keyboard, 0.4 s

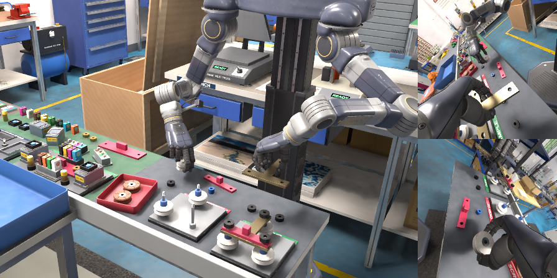R -61 690 1264, 0 100 0, 41 0 -91, 46, tips 15 15 124, 24 77 125, 6 75 125, -10 40 61, -21 40 55. L 189 595 1062, 0 100 0, 84 0 -54, 22, tips 15 -28 124, 24 -65 125, 6 -65 125, -10 -43 56, -22 -42 51. Base. Camera 746, 1 43 90, 100 -3 0

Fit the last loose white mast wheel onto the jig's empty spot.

R> d5 r47 s44 e2 x15 thumb 0 1 0 ring 0 0 -1 little -1 0 -2 L> x15
